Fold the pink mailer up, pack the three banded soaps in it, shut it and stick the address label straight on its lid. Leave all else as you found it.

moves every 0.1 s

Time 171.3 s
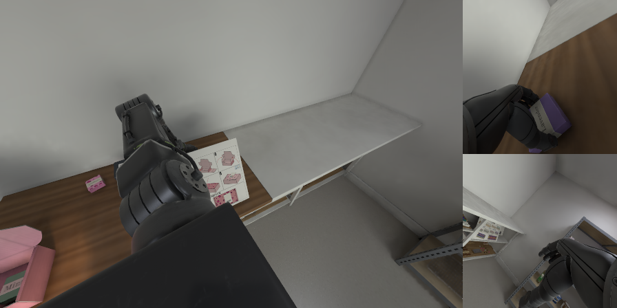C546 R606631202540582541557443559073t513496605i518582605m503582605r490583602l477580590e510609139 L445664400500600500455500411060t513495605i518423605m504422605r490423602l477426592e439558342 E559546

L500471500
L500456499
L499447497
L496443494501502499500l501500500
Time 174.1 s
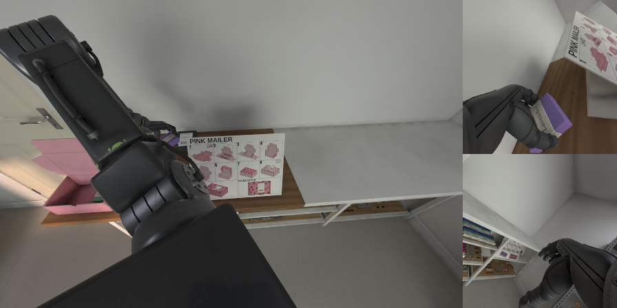C546 R606631202540582541557443559073t513496605i518582605m503582605r490583602l477580590e507609140 L429614383512599507433513427060t514495605i518423605m504423605r490423602l477425592e430518326 E559546

B494466577
L502499500 B494466576
B494468573
B494470568
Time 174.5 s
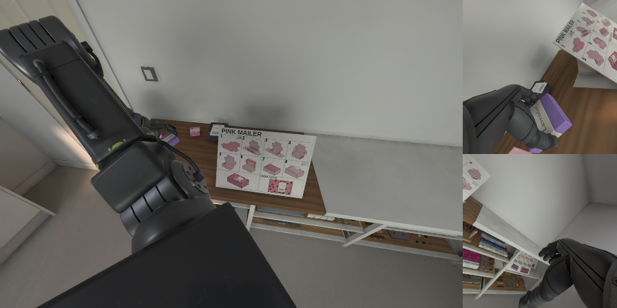C546 R606631202540582541557443559073t513496605i518582605m503582605r490583602l477580590e507609141 L429614384512599507433513427060t514495605i518423605m504423605r490423602l477425592e430518327 E559546

B494473561
B495477554
B496481545
Lt500475497r500505500 B496484536
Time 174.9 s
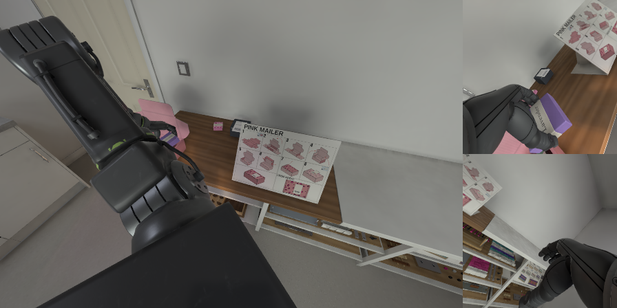C546 R606631202540582541557443559073t513496605i518582605m503582605r490583602l477580590e510609140 L429614384512599507433513427060t514495605i518423605m504423605r490423602l477425592e427518324 E559546

B497489525
B499494514
B501500506
B505510506
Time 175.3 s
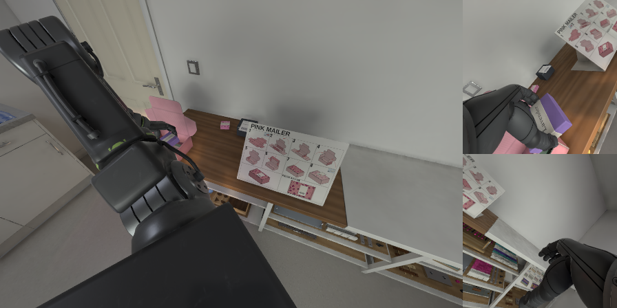C546 R606632202540582542557443559073t513496605i518582605m503582605r490583602l477580590e509609140 L429614384512599507433514427060t514495605i518423605m504423605r490423602l477425592e427518324 E559546

B511523512
B516535519
B520544524
B523549526
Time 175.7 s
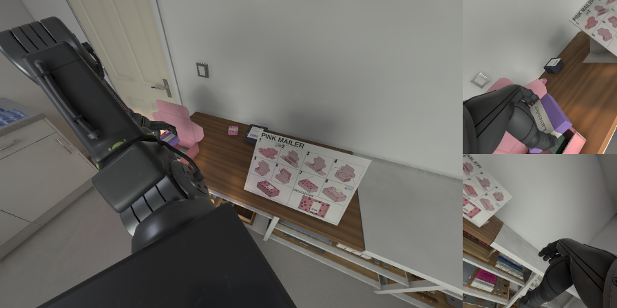C546 R606632202540582541557443559073t513496605i518582605m503582605r490583602l477580590e509609137 L429614384512599507433513427060t514495605i518423605m504423605r490423602l477425592e428518322 E559546

B524550527
B522547526
Lt499475497 B518540522
B514529516
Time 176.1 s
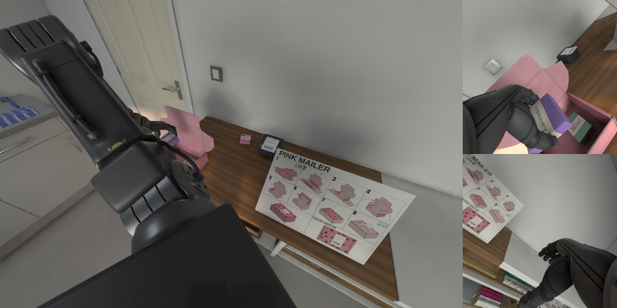C546 R606631201540582541557443559073t513496605i518582605m503582605r490583602l477580590e510609135 L429615383512599507433513427060t513495605i518423605m504423605r490423602l477425592e428517319 E559546

B508517509
hold
hold
hold
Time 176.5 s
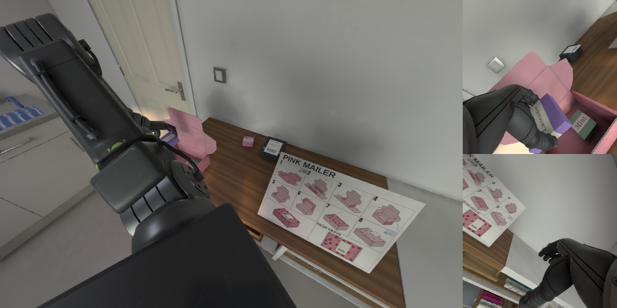C546 R606632201540582541557443559073t513496605i518582605m503582605r490583602l477580590e510609139 L429614383512599507433513427060t513495605i518423605m504423605r490423602l477425592e427517323 E559546

hold
hold
hold
hold
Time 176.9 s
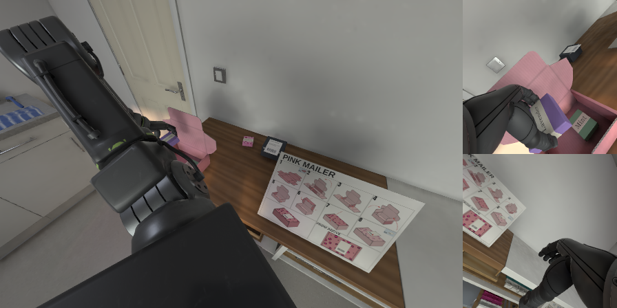C546 R606631202540582541557443559073t513496605i518582605m503582605r490583602l477580590e510609139 L429614383512599507433513427060t513495605i518423605m504423605r490423602l477425592e427518323 E559546

hold
hold
L491512499498494503500
L483527503496489506500
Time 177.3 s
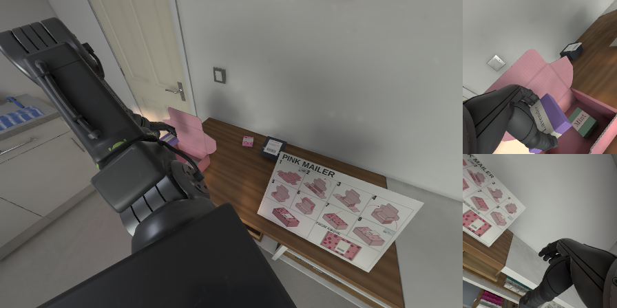C546 R606631202540582541557443559073t513496605i518582605m503582605r490583602l477580590e510609139 L427617384510599506436511424060t513495605i518423605m504423605r490423602l477425592e427518324 E559546

L485539513495487507500
L495542525495488506500
L503543534496489506500
L507540535497491505500
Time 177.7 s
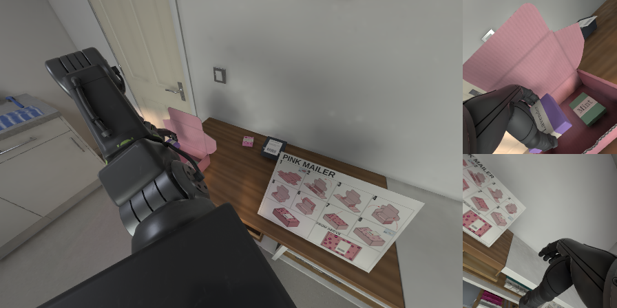C546 R606631202540582541557443559073t513496605i518582605m503582605r490583602l477580590e510609139 L425632392503600500447502415060t513495605i518423605m504423605r490423602l477425592e429529331 E559546

L506527525499494504500r501505501l499500500
hold
hold
Lm499506500r501503500
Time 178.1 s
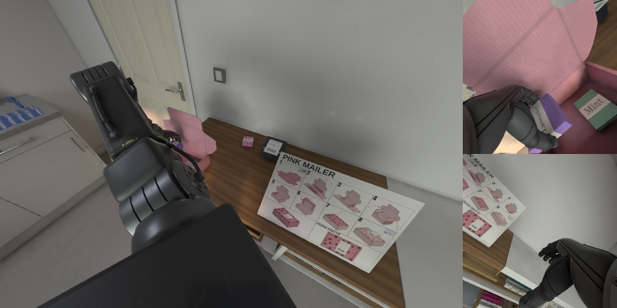C546 R606631201540582541557443559073t513496605i518582605m503582605r490583602l477580590e510609139 L425637397500600500450500413060t513495605i518423605m504423605r490423603l477426592e431536335 E559546

hold
L501502500
L501517502
L501535503
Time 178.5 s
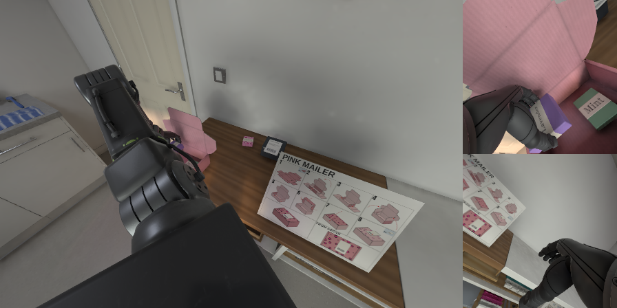C546 R606631202540582541557443559073t513496605i518582605m503582605r490583602l477580590e510609139 L425639397500600500450500413060t513495605i518423605m503423606r490423603l477426592e431538336 E559546

L501547502500501500500
L501550501
L502543500
L502534499
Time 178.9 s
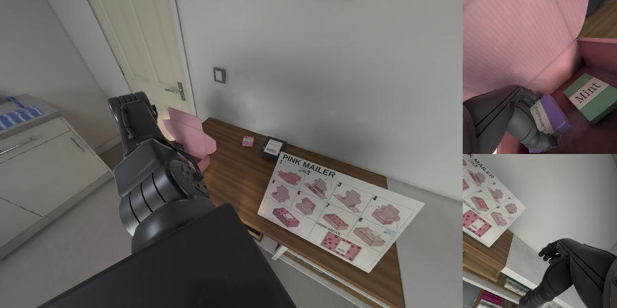C546 R606631201540582541557443559073t513496605i518582605m503582605r490583602l477580590e510609139 L426656398501600500450500414060t513495605i518423605m503423606r490422603l477425592e436554340 E559546

L501524498501500501500
L500516498
R500500499 L500509499
hold
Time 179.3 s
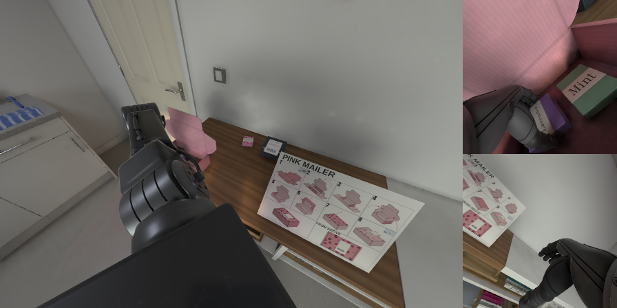C546 R606631202540582541557443559073t513496605i518582605m503582605r490583602l477580590e510609139 L426663398500600500449500414060t513495605i518423605m503423606r490422603l477425592e439562342 E559546

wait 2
Lt500481498i499512500m501505499r500503500
Lt500494500i500504500m500502500r500501500
Lt500501500i500499500m500499500r500499500
Lt500501500i500498500m500498500r500498500l500498499
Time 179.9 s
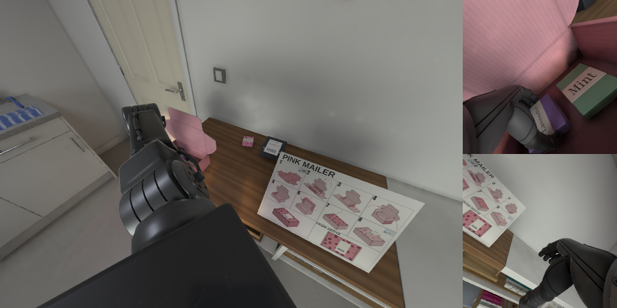C546 R606631202540582541557443559073t513496605i518582605m503582605r490583602l477580590e510609139 L426663398500600500449500414063t513498604i518422605m503422606r490422603l477425592e439562342 E559546

Lt500501500i500498500m500498500r500498500
Lt500501500i500498500m500497500r500497500l500496499
Lt500506500i500495500m500494500r500494500l499493498
Lt500506500i500497500m500496500r500496500l499492497
Lt500504500m500499500r500499500
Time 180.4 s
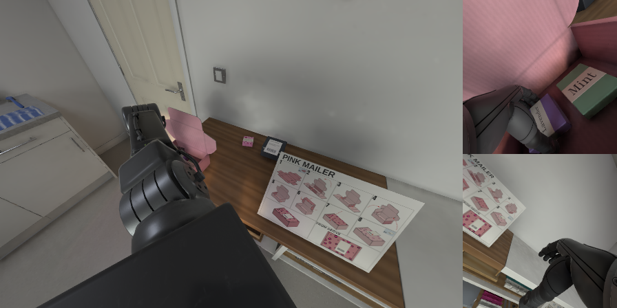C546 R606631202540582541557443559073t513496605i518582605m503582605r490583602l477580590e510609139 L426663398500600500450500414074t513503604i518417605m503416606r490416603l477420590e439562342 E559546

Lm500501500
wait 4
L500497499
L500485499
L500470499
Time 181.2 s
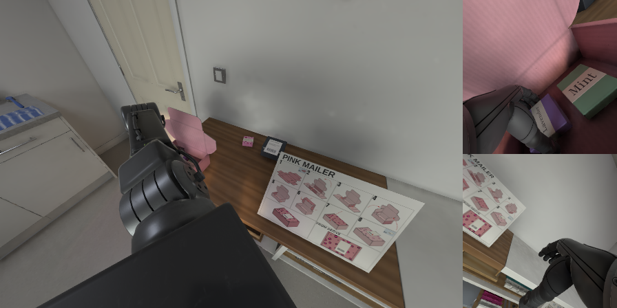C546 R606631202540582541557443559073t513496605i518582605m503582605r490583602l477580590e510609139 L426663398500600500450500414074t513504604i518418605m503417606r490417603l476417589e438561342 E559546

L501453499
L501441499
L501434499
L501435499
